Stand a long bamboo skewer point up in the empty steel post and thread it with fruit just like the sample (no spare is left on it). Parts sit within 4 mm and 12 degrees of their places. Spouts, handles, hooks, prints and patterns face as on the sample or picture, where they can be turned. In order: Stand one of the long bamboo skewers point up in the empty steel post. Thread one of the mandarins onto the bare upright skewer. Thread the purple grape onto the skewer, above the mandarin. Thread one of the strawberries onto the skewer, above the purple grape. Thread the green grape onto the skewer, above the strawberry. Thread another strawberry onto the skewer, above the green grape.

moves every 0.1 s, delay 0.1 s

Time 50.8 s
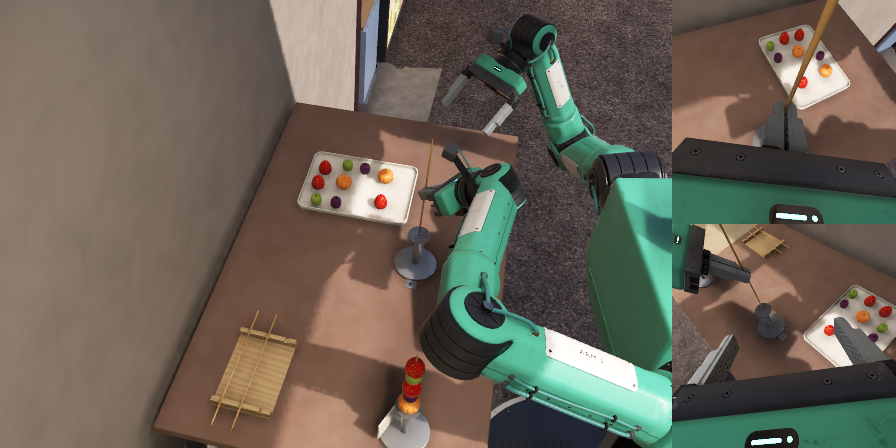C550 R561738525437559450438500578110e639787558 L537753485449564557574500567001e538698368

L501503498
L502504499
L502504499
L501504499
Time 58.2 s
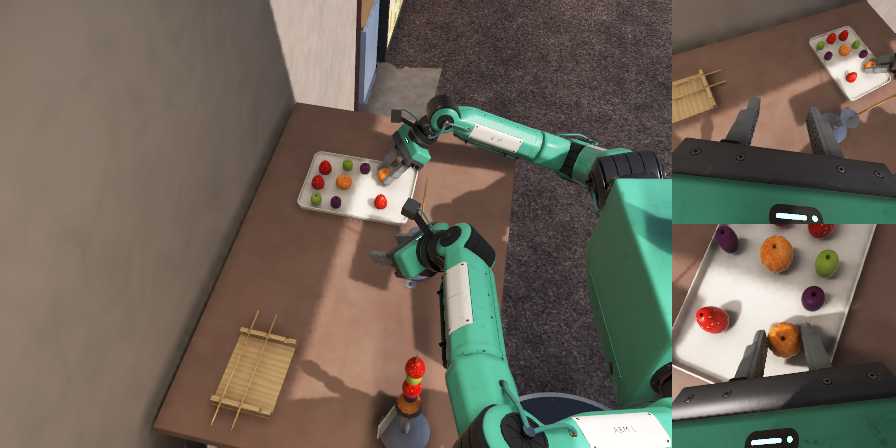C550 R524806551439578484474500597039e645794552 L516747445449565557574500567053e542693323

R501499499500500500497
hold
R501493499
R501483499
R501470497500498501500
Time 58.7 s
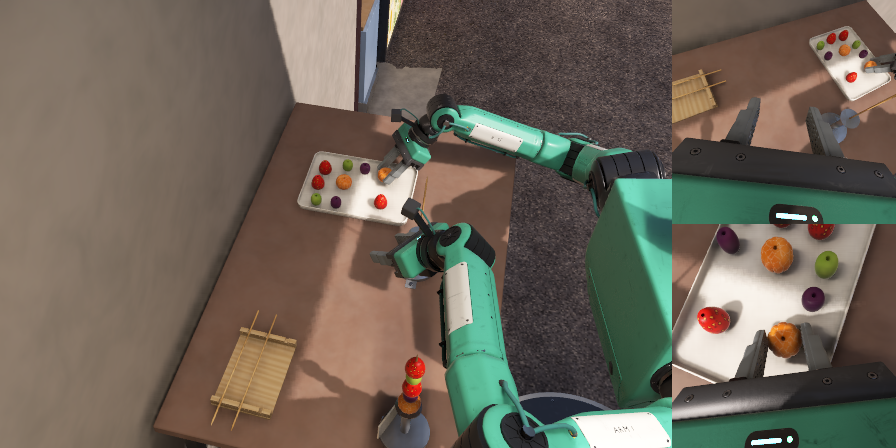C550 R524804551440578484475500597038e645794553 L516747445449565557574500567053e542693323

R503460493500494500500
R505452487500491500500
R508450481500489500500
R510451476500488500500
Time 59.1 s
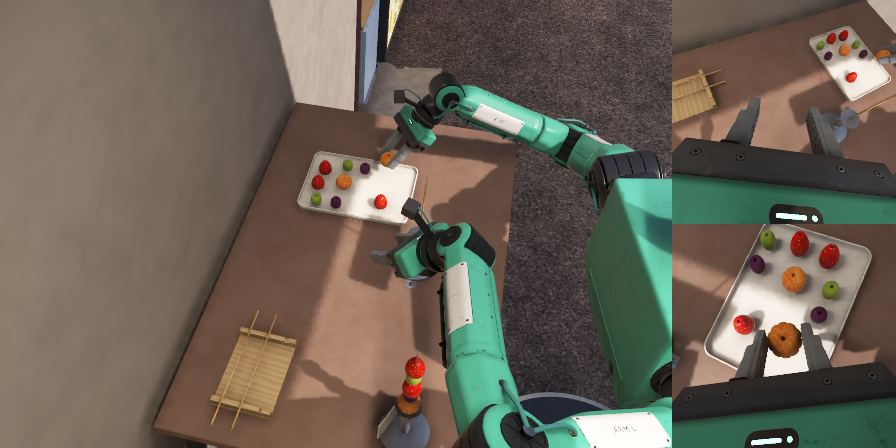C550 R525787547441578479466499594038e641787558 L516747445449565557574500567053e542693323

R511452473500488500500
R512453472500488501500
R512454471499488500500
R512453471499488500500
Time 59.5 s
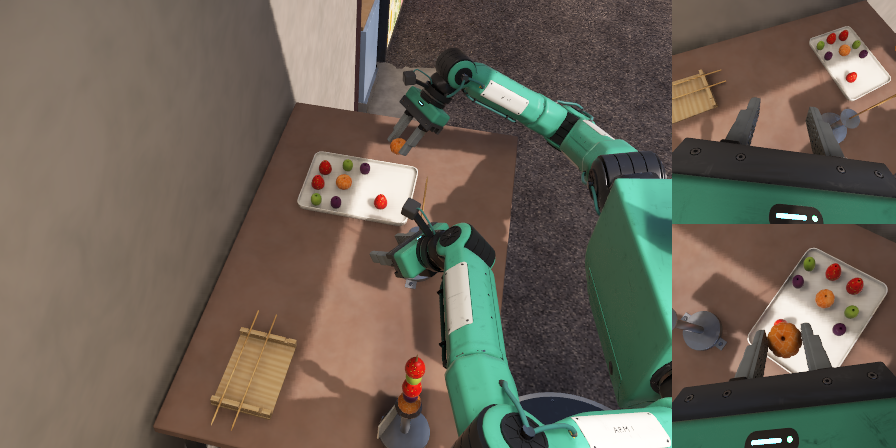C550 R530768536446578469450499586038e637778563 L516747445449565557574500567053e542693323

R512454472500489500500
R512455471500489500500
R512455468500488500500
R512459465499488500500
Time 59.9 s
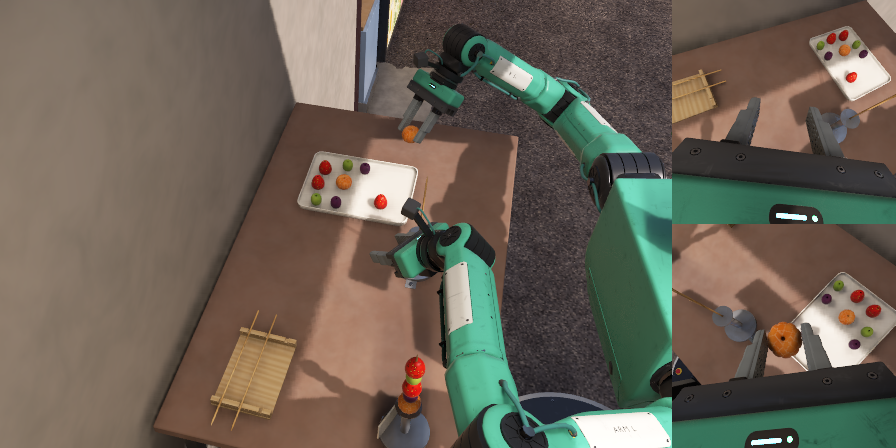C550 R534748524452578460436500577038e631765569 L516747445449565557574500567053e542693323

R512464460499488501500
R511472455500488501500
R509481453500489500500
R507488457499491500500
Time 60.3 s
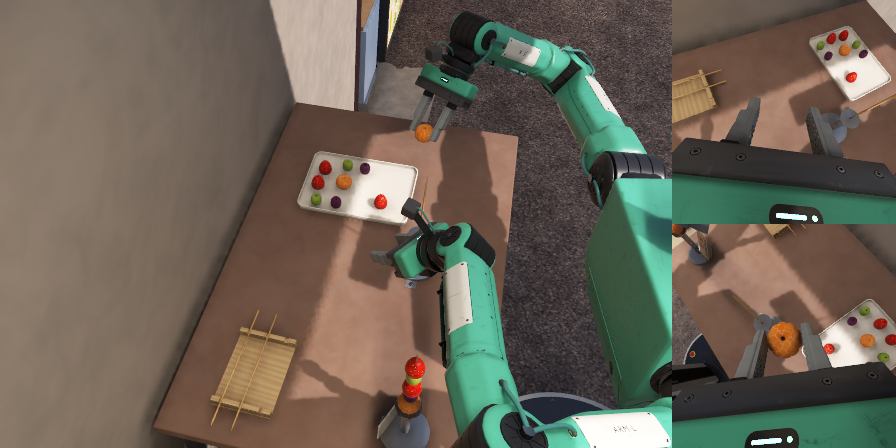C550 R539735507460578453424499564038e628744573 L516747445449565557574500567053e542693323

R505494465499493501500
R504498477499496501500
R502499490499498500500
R501500497
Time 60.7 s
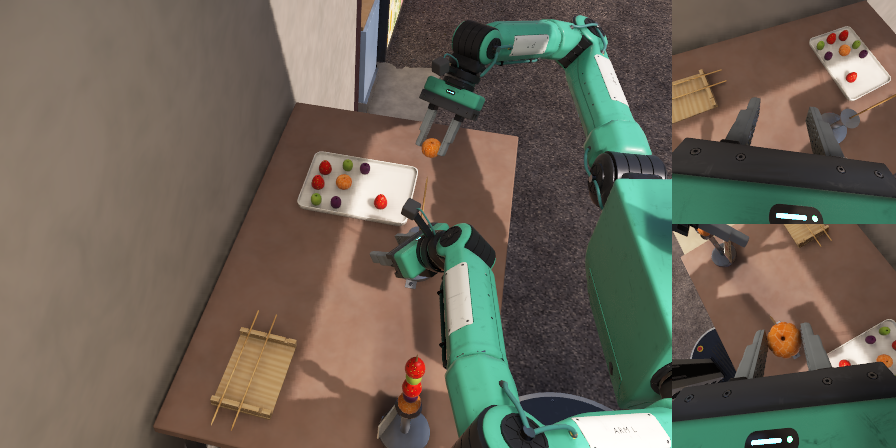C550 R540733494464578449418500558038e630724574 L516747445449564557574500567053e542693323

hold
hold
hold
hold
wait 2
